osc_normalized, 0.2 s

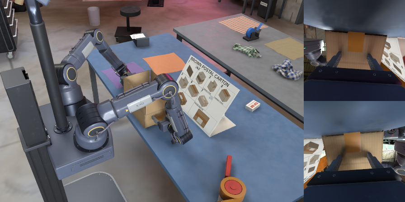R 476 -85 75, 1 99 -14, -100 1 -1, 80. L 481 208 76, -1 -99 -14, 100 -1 1, 80. Base. Camera -169 -1072 1083, 41 68 -61, 86 -51 1

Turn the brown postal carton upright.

[-0.001, -0.001, -0.016, 0.000, 0.000, 0.000, -0.45, 0.004, 0.004, -0.009, 0.000, 0.000, 0.000, -0.45, 0.000, 0.000, 0.000]
